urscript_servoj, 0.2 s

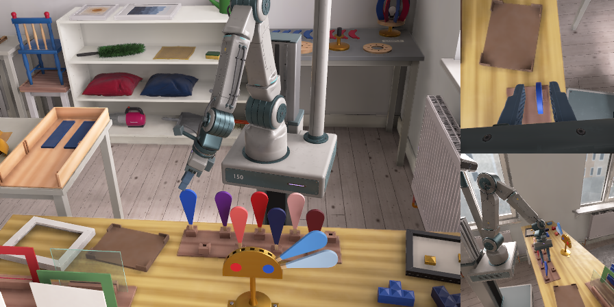R joints 14 9 7 135 -52 37 -66, 413 -153 201, 11 -48 -87, -98 -20 -1, 31. Torso joints 535. Base. Camera 1543 387 1025, -81 -28 -51, -31 95 -4
servoj([0.2503, 0.1545, 0.1205, 2.3560, -0.9101, 0.6534, -1.1585])
rq_move(183)
set_torso([0.535])
set_base([0.000, 0.000, 0.0000])

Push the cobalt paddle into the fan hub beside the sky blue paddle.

servoj([0.2289, 0.2061, 0.1067, 2.3689, -0.9839, 0.6359, -1.0600])
set_base([0.000, 0.000, 0.0003])
